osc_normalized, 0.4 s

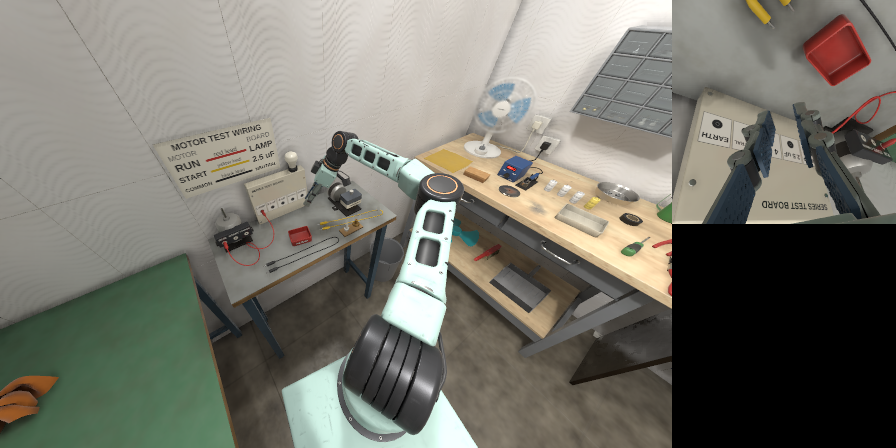R 677 -92 143, 25 43 -87, -87 50 -1, 24. Camera -7 101 717, 64 -29 -72, -42 -91 0

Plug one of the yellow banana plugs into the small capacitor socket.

[-0.133, -0.374, -0.196, -0.044, 0.017, 0.552, 0.65]
